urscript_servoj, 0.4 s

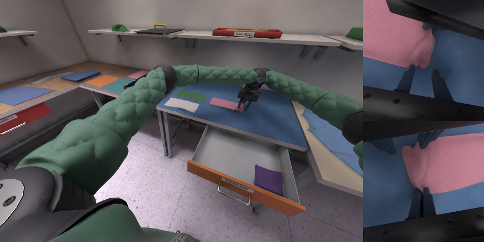R joints 86 19 -88 55 104 -84 -145, 1004 -58 781, -13 29 -95, 2 96 29, 3. L joints 91 14 -95 73 89 -86 58, 913 -64 800, 3 3 -100, -2 -100 -4, 36. Torso joints 493. Base. Camera 144 33 1260, 69 31 -66, 41 -91 -1
servoj([1.5032, 0.3302, -1.5392, 0.9621, 1.8210, -1.4630, -2.5332]) # right
rq_move(249) # right
servoj([1.5936, 0.2429, -1.6544, 1.2720, 1.5590, -1.5084, 1.0104]) # left
rq_move(171) # left
set_torso([0.493])
set_base([0.000, 0.000, 0.0000])

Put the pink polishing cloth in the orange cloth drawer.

servoj([1.5030, 0.3296, -1.5390, 0.9609, 1.8211, -1.4629, -2.5339]) # right
rq_move(246) # right
servoj([1.5879, 0.2587, -1.6471, 1.2819, 1.5583, -1.4946, 1.0050]) # left
set_base([0.000, 0.000, 0.0001])
